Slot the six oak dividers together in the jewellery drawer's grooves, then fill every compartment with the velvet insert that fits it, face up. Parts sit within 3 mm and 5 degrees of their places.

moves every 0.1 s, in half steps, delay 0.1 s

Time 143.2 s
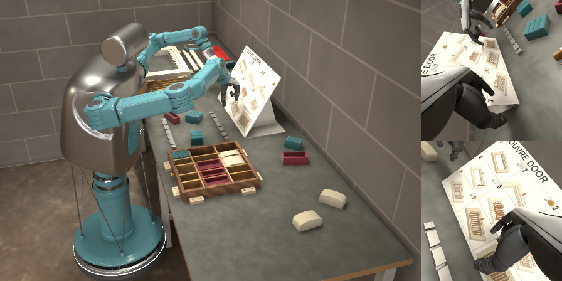C532 R521721684500600500572500569042t515508624i515585625m507544574e472677602 L504721756517598511445500584028t515483624i515424625m506457575e421692795

B496508500
B497508500
B497507500
B497507500
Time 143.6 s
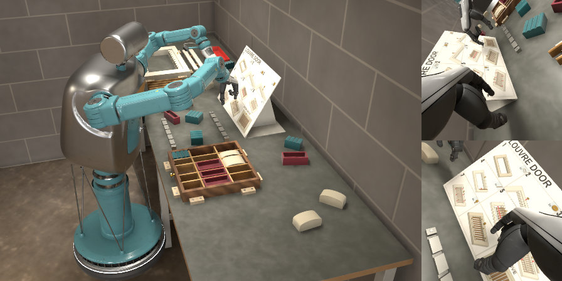C532 R520721688500600500572500569042t515508624i515585625m507544574e471677606 L503721759517598511445500584028t515483624i515424625m506457575e420692799

B497506501
B498505500
B498505500
B498504500
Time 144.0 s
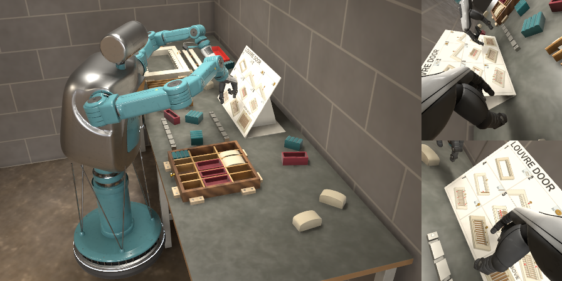C532 R519721691500600500572500569042t515508624i515585625m507544574e470677609 L502721762517598511445500584028t515483624i515424625m506457575e419692802

B499503500
B499502500
hold
hold
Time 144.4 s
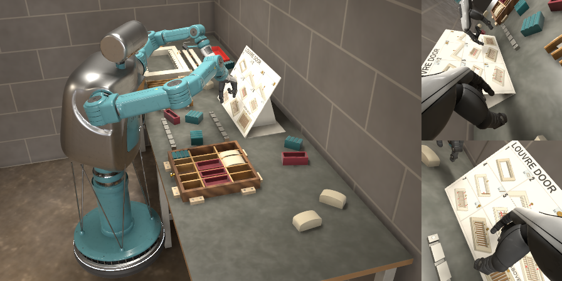C532 R519721692500600500572500569042t515508624i515585625m507544574e469677610 L502721764516598511445500584028t515483624i515424625m506457575e419692804

hold
hold
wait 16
B499501500
B493506500
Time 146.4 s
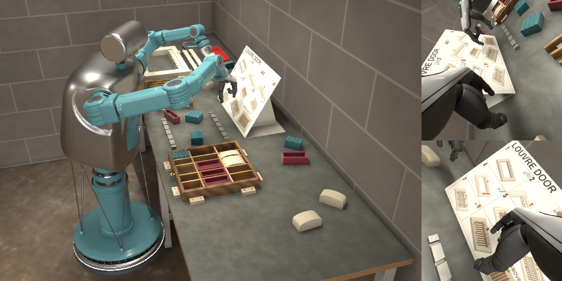C532 R519721692500600500572500569042t515508624i515585625m507544574e469677610 L502721764517598511445500584028t515483624i515424625m506457575e419692804

B481515500
B469524500
B463529501
B464529501
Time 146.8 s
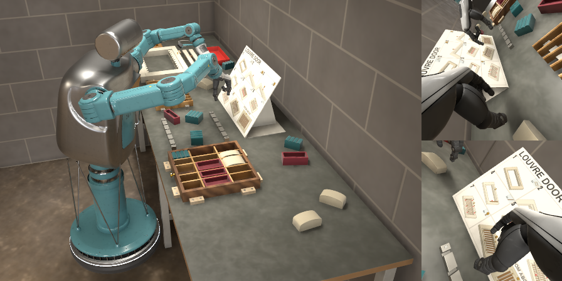C532 R510721701500600500572500570042t515508624i515585625m507544574e463677617 L493721772516598511445500584028t515483624i515424625m506457575e412692810

B471523500
B483513500
B494506500
B499509500
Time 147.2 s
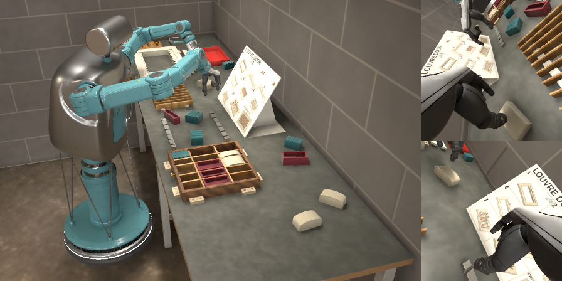C532 R500721712500600500572500570042t515508624i515585625m507544574e451677629 L483721783517598511445500584028t515483624i515424625m506457575e401692822

B497519500
B494531500
B491541500
B488549500
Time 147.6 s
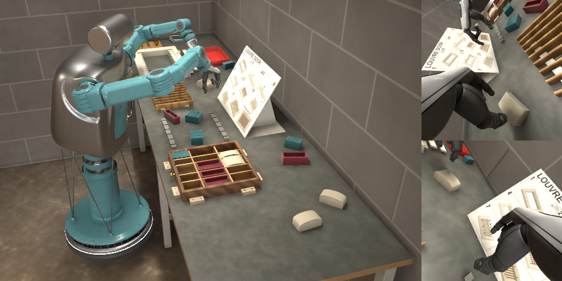C532 R500721721500600500572500570042t515508624i515585625m507544574e451677637 L483721792517598511445500584028t515483624i515424625m506457575e400692830

B487556500
B486561499
B486563499
B485563500
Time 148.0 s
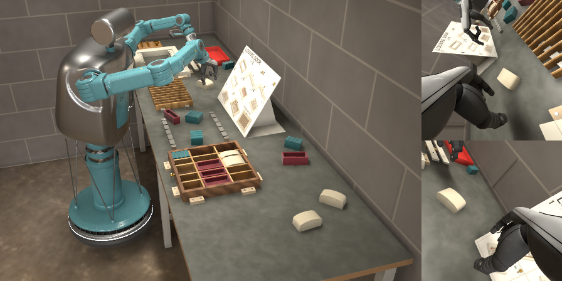C532 R498721747500600500572500569042t515508624i515585625m507544574e449677661 L481721818517598511445500584028t515483624i515424625m506457575e398692854

B486561500
B487558500
B488552500
B490544500
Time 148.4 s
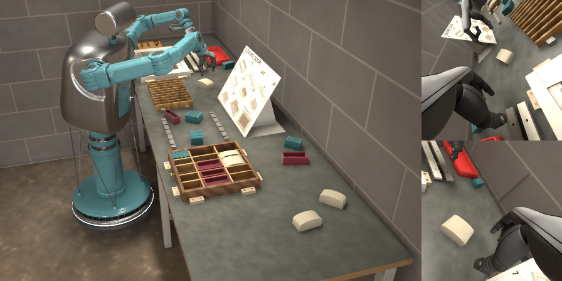C532 R495721777500600500572500569042t515508624i515585625m507544574e446677694 L478721848516598511445500584028t515483624i515424625m506457575e395692888

B492535500
B494525500
B497515500
hold
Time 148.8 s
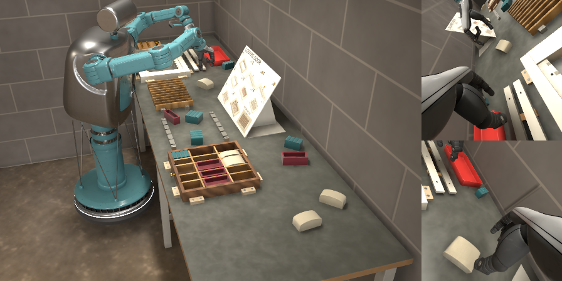C532 R494721788500600499572501569042t515508624i515585625m507544574e445677705 L477721860517598511445500584028t515483624i515424625m506457575e394692899

hold
hold
hold
hold
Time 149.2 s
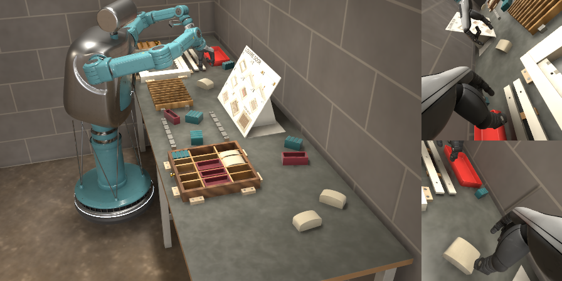C532 R494721788500600500572500569042t515508624i515585625m507544574e445677706 L477721860517598511445500584028t515483624i515424625m506457575e394692900

hold
hold
R500506500 L526506497499500503500
R497512499 L556514493496500505500
R498522497 L587522487493500508500
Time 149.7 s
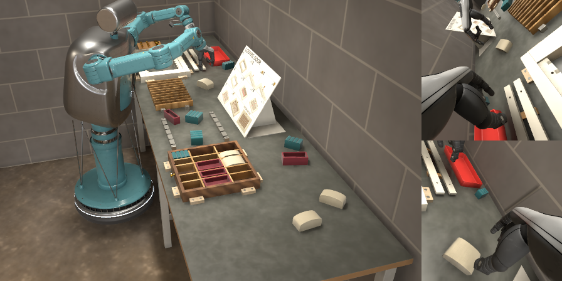C532 R494721789500600500572500569042t515508624i515585625m507544574e445677707 L479721860516598511445500584028t515483624i515424625m506457575e396692900

R496524498 L605524486494500510500
R496526498 L619526482493500511500
R495528499 L623528482493500511500
R496530498500502500500 L620528484494500510500e619498429
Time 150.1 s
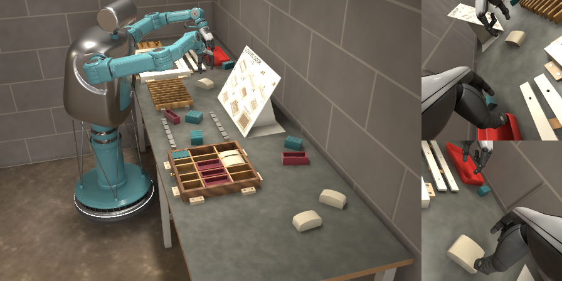C532 R493726788500600500572500569042t515508624i515585625m507544574e445679705 L500726856508600505445500584028t515483624i515424625m506457575e418691894

R496526498 L611526485493500508500e610496418
R497518499 L588518489496500505500
R497514499 L560514491498500504500
L530508496
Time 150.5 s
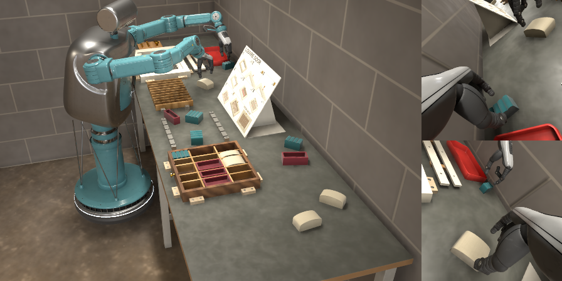C532 R493732788500600500573500569042t515508624i515585625m507544574e445682704 L522732853501600500446500584028t515483624i515424625m506457575e441691877

hold
hold
hold
hold
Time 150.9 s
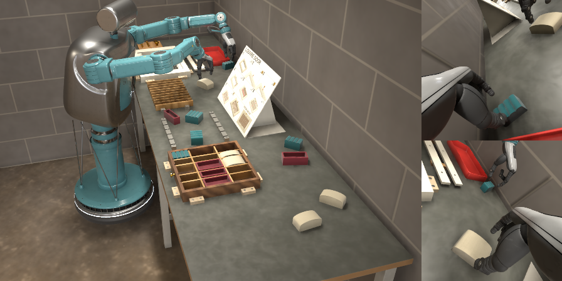C532 R492733788500600500573500569042t515508624i515585625m507544574e446682704 L526733852500600500446500584028t515483624i515424625m506457575e445691873

hold
L502498499
R499500498
hold
hold
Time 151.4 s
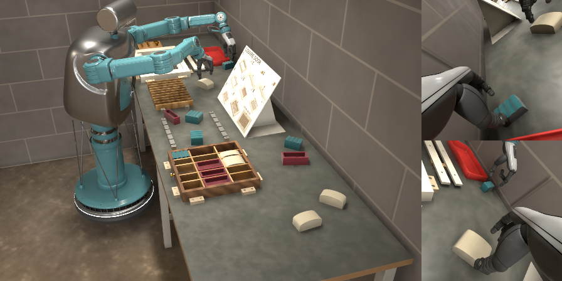C532 R492733787500600500573500569042t515508624i515585625m507544574e446682704 L526732852500600500446500584028t515483624i515424625m506457575e445691873

hold
R499512503 L493514504
R496526505502498499500 L489528509
R496534505 L491536508498500501500
R498534501t500503500i500498500 L498534504t500497500i500503500
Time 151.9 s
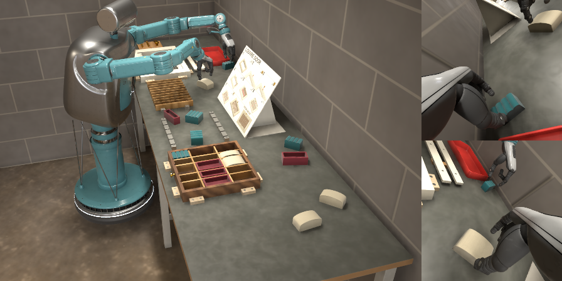C532 R492735788500600500572500569042t515508624i515585625m507544574e446684704 L525735853500600500446500584028t515483624i515424625m506457575e444692874

R500528500t500505500i500495500 L500528500t500495500i500505500
R500520500t500505500 L502518499i500505500
Rt500504500i500495500 L500510500t500496500i500505500
Rt500504500i500495500 Lt500496500i500505500
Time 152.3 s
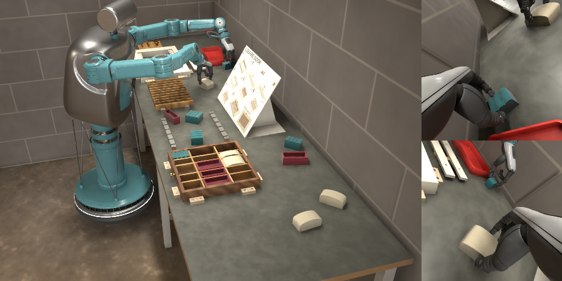C532 R492741788500600500572499569036t515512624i515581625m507544574e446687704 L525741853500600500446500584022t516479624i515428625m506457575e444695874

Ri500495500 Lt500496500i500505500
Rt500504500i500495500 Lt500496500i500505500
Rt500502500i500497500 Lt500498499i500503499m500500499
R499498498t501506499i501494499m500500498 L500498500t500495499i501506498m500500498
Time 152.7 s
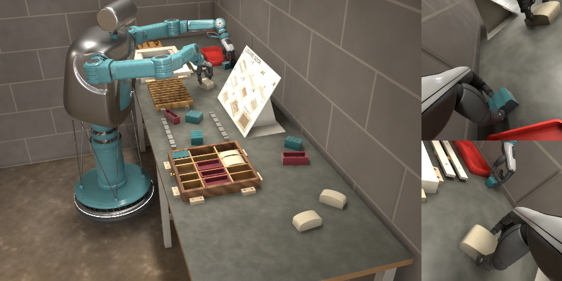C532 R492741788500600500572499569031t515514624i515577626m507544574e446687704 L525741853500600500446500584017t516476625i515432626m506457575e444695875

R495486487t501510499i501490498m500500497e498484485 L500488500t500491498i501510497m500500497
R488472470m500500497e496474465 L500474500t500489498m500500497
R475454448503498501500t500512499i501489499m500500497e491470436 L499458498m500500497
R465444428503496501500m500500497e483472410 L499450498t501489498i501509498m500500497
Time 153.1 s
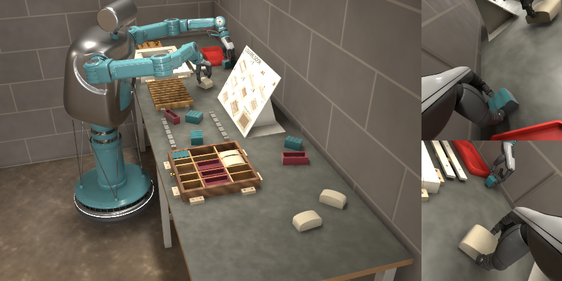C532 R490737784500600501572499569030t515515624i515576625m507544571e446684700 L525738854500600500446500584016t515476624i515433625m506457571e444694875

R457438409503494501500m500500497e472468396 L499448498m500500497
R451440399504494502500m500500497e462474386 L500458500m500500497
R448444394505494501500e451480383 L500474500
R447456392503494501500m500500497e442488388 L500490500t501490498m500500497
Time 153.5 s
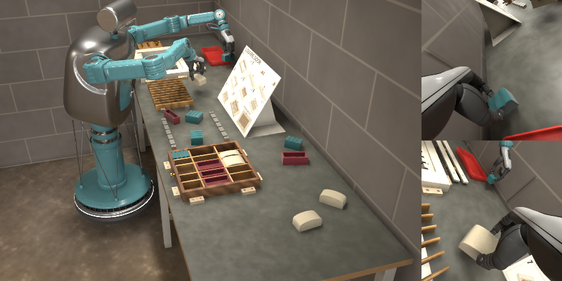C532 R480725765500600504569497572029t515516624i515576626m507544568e440678680 L524728853500600499446500584016t515476624i515433625m506457568e444690874

R447472392503494501500e435498395 L500492500
R447488392504494502500m500500497e427514397 L500490500m500500497
R449500391504494502500e419522403
R449502391504494502500e410524411
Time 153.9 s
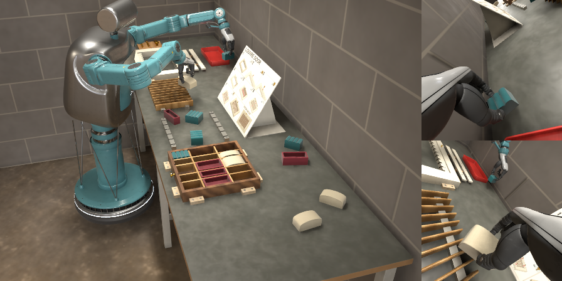C532 R469720742500600507566494575029t515516624i515576626m507544564e426678656 L524726853500600499446500584016t515476624i515433625m506456564e444689874

R447500392504494502500m500501499e400524419 Lm500499499
R447500392504494502500e395528429
R449502391503494501500e390528441 L500500500
R450502393501494502500e386522450
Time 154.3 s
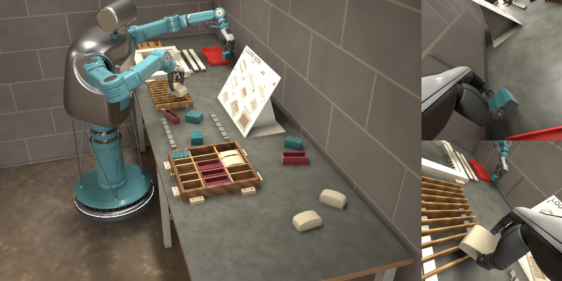C532 R458720720500599511563492577030t515516624i515576626m507545563e405684639 L524726853500600499446500584016t515476624i515433625m506456563e444689873

R451500399504494502500
R454504409504494502500
R465522428501494502500
R476538447501496502500
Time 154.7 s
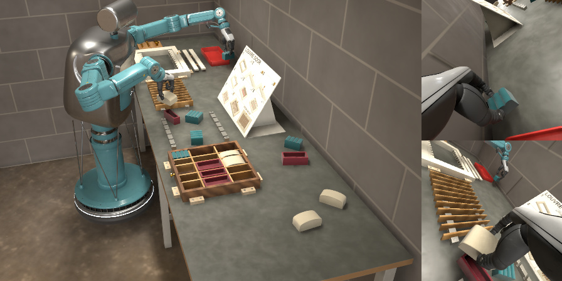C532 R448721700499599513560490579030t515516624i515576626m507545563e382689631 L524726853500600499446500584016t515476624i515433625m506456563e444689874

R489532472 L501500502
hold
hold
R500498500498500501500
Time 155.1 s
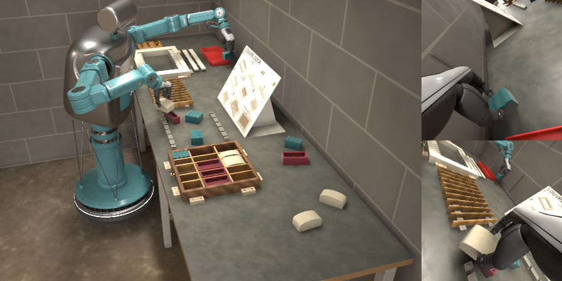C532 R446726695498599514559490580030t515516624i515576626m507545563e374691630 L525726853500600500446500584016t515476624i515433625m506456563e445689873

hold
hold
hold
B500497501
B500493504
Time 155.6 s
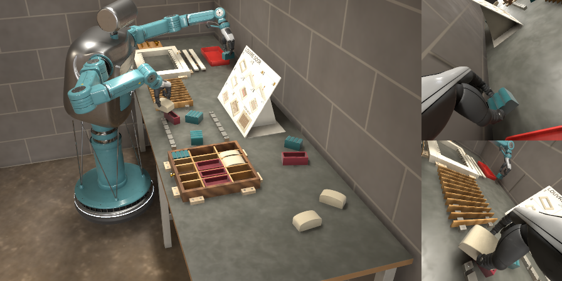C532 R446725695498599513559491580030t515516624i515576626m507545563e375691630 L525726853500600500446500584016t515476624i515433625m506456563e445689873

B499488506
B499483508
B499479511
B499474514
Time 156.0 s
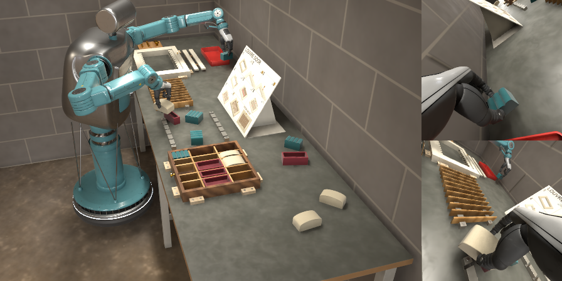C532 R446725691498599513558491581030t515516624i515576626m507545563e376691626 L522726851500600499444500583016t515476624i515433625m506456563e442689870

B499470516
B499465518
B499461520
B498457522
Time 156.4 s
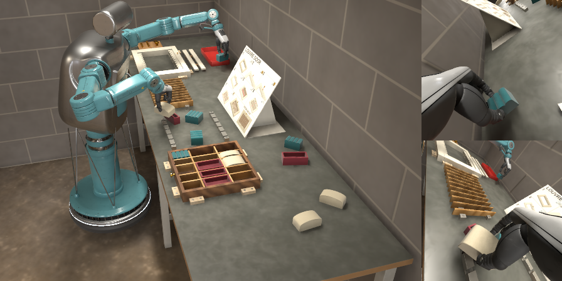C532 R448725682497599513553491584030t515516624i515576626m507545563e381691614 L515726846500600499440500580016t515476624i515433625m506456563e435689862

B498453525
B498450527
Rt502511499 B499446528
B499443529
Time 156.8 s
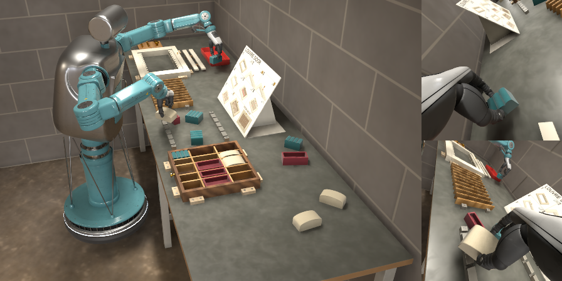C532 R451725669496599512547491588030t515516624i515576626m507545563e389691597 L505726838500600499434500575016t515476624i515433625m506456563e424689848

B499440531
B498437533
B498435534
B498433535
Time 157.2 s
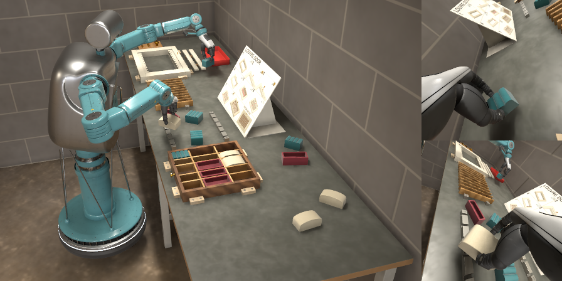C532 R456725652495599512538491592030t516516625i515576626m507545563e402691575 L494726826500600499427500568016t515476624i515433625m506456563e413689828

B499431536
B499429537
B499428538
Rt500511498 B498427538
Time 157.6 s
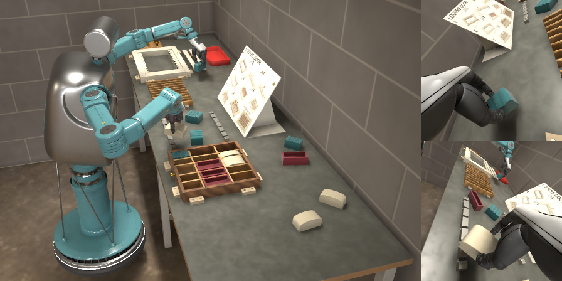C532 R465726634493599511527491596030t516516625i515576626m507545563e419691552 L483726811500600500420500559016t515476624i515433625m506456563e402689805

B498426539
B499426539
B499426539
B498426538
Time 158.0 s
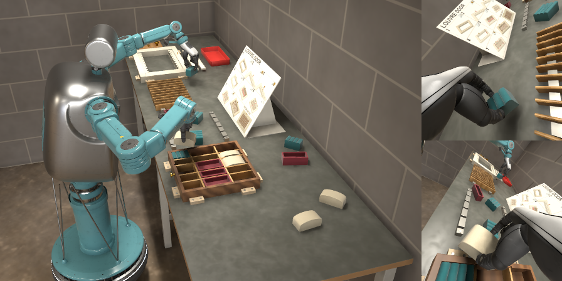C532 R476725616492599511516491598030t516516624i515576626m507545563e440691529 L473726794500600500413500549016t515476624i515433625m506456563e393689778

B498426538
R500500500 B499427538
B499429537
B498431536
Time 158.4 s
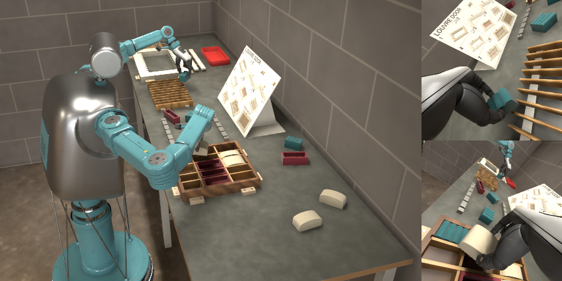C532 R489726600491599510504491599030t516516624i515576626m507545563e463691509 L465726776500600500408500539016t515476624i515433625m506456563e388689751

B498433535
B499435534
B499437533
B498439532
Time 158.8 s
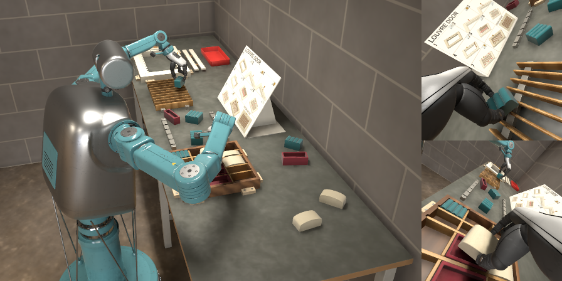C532 R502726586490599509494491599030t516516624i515576626m507545563e487691493 L459726759500600500404500529016t515476624i515433625m506456563e385689725

B498442530
B498446528
B499449527
B499453525
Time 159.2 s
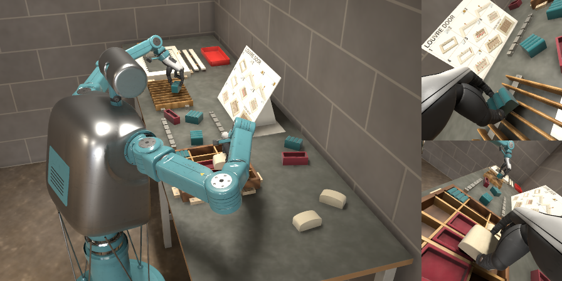C532 R514726576489599508485491598030t516516624i515576626m507545563e508691481 L456726744500600500402500520016t515476624i515433625m506456563e386689703

B499456523
Rt499510499i501488498 L500500500 B498460520
B498465518
B499470516
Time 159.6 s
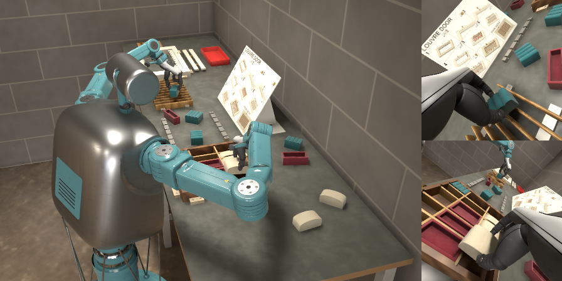C532 R524726569489599507478491597030t515515624i515576626m507545563e526691474 L455726732500600500401500513016t515476624i515433625m506456563e387689686

B499474514
B499478512
B499482509
B499487506
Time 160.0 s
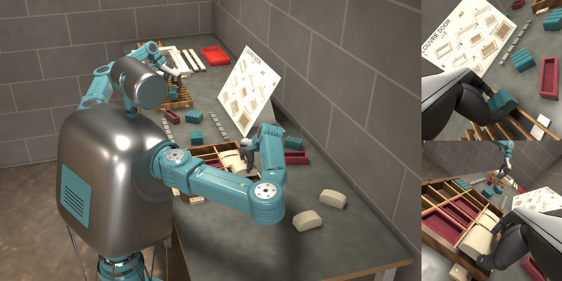C532 R530726565488599506474491596030t514515624i515576626m507545563e536691470 L454726726500600500400500509016t515476624i515433625m506456563e389689676

B500493504
B500497502
hold
Rt501512499i501489498
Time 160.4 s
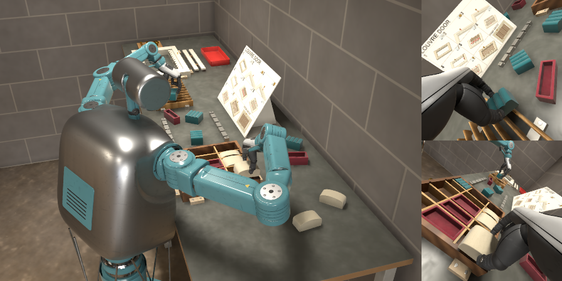C532 R532726565488599506473491596030t514515624i515576626m507545563e540691469 L454726724500600500400500508016t515476624i515433625m506456563e389689673

hold
R500500500
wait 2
R488504516497502502500 L502500483500504500500
R479508528495504503500 L504500463502510499500
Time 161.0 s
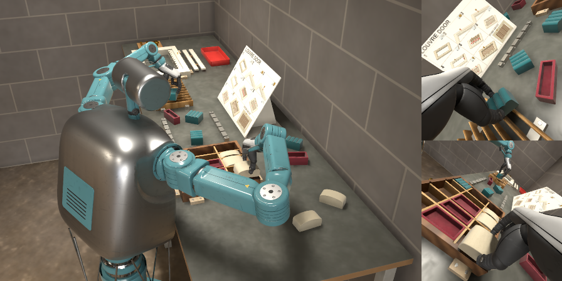C532 R532726564488599506473491596030t514515625i515575625m507545563e540691469 L454726724500600500400500508016t515476624i515433625m506456563e390689673

R483510523 L508500445501516497500
R493512508 L509500432501518497500
R498518501 L511500422501520497500
R500522500 L510500418501522497500
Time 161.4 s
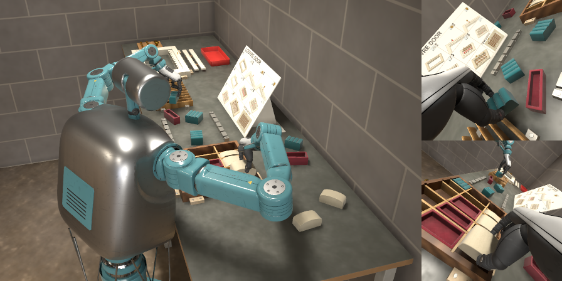C532 R529728569487599504475493596030t514515625i515576625m507545563e542691473 L456726713501600501402501518016t515476624i515433625m506456563e382690672

R502518499 L510500418500524496500
R502510499499500498500 L510502418500524496500
R500508500495502491500 L510502418500522496500e475498493
R498508504491500484500 L510500418501522497500
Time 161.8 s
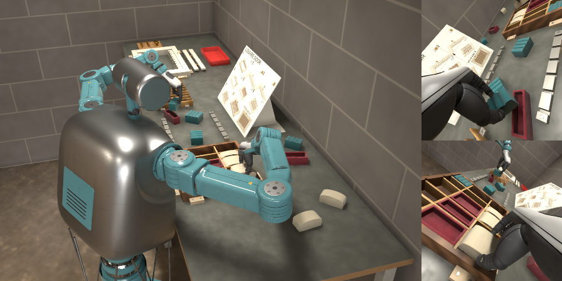C532 R529731568488599504475493597030t514515625i515576625m507545563e542691473 L458727696504600502406503534016t515476624i515433625m506456563e375692671

R498510504491500484500 L510500418501524497500
R498512504493500488500t501508499i501492499 L510502418498524497500
R497514502496500493500t500503500i500497500 L513500419498522497500
R496514500t500499500i500501500 L513500419498522497500
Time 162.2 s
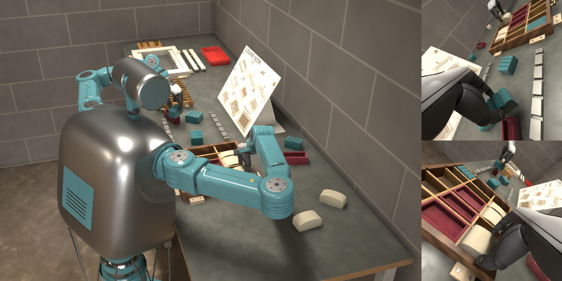C532 R529734569497600498475501597030t515515625i515575625m507545563e544691476 L460727678507600501413505550016t515476624i515433625m506456563e372692670

R497510499t500499500i500501500 L510500418500524496500
Rt500498500i500502500 L510500418500524496500
Rt500498500i500502500 L511500420500522496500
Rt500495500i500506500m500500502 L511502420499522498500e516496504
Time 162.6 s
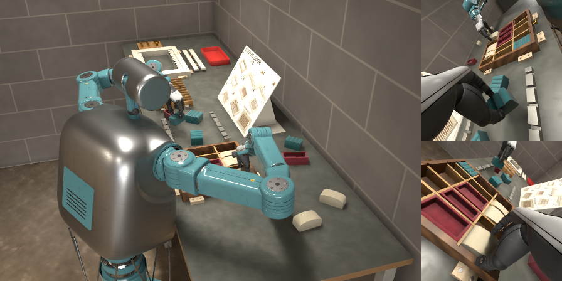C532 R528736569499600497475502597033t515513625i515578626m507545563e544691476 L463727661510600500423507563016t515476624i515433625m506456563e372693670

Rt500497500i500506500m500499506 L510502418499522498500e519494505
R500496500m500500506 L512500417498522497500
R500472500m500500506 L511500420498522497500
R504450502m500500505 L511500420498524497500
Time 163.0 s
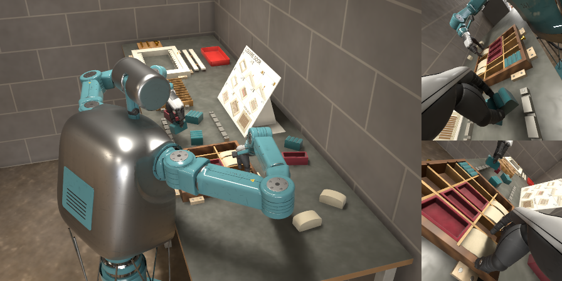C532 R528735569499600497475502597039t515510625i515584626m507544568e544691476 L465727643511599498434509575016t515476624i515433625m506456563e376692671

R522462515500504500500m500499504 L510500418498524497500
R546488531500506500500m500499503 L510500418498522497500
R571504547500508500500 L511502420498522497500e547496505
R588508558502512499500t500502500i500498500e520494551 L513502419498522497500
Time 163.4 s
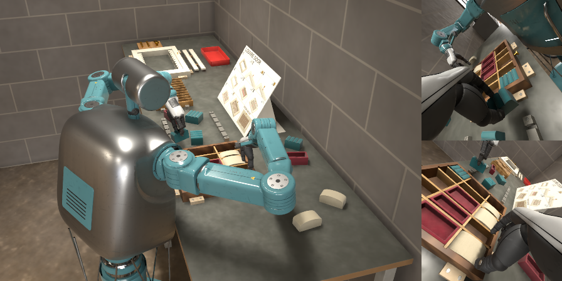C532 R533728572498600498477502597039t515509625i515584626m507543573e546690480 L467727626513599495448511585016t515476624i515433625m506456563e385693673

R601510567502514499500t501503500i501497500 L513500419498522497500
R607508570502514496500t500501500i500499500 L511500420498522497500
R608510572502514496500t500502500i500497500 L510500425498522497500
R608510572503516498500t500500499i500501500 L508500431496520498500
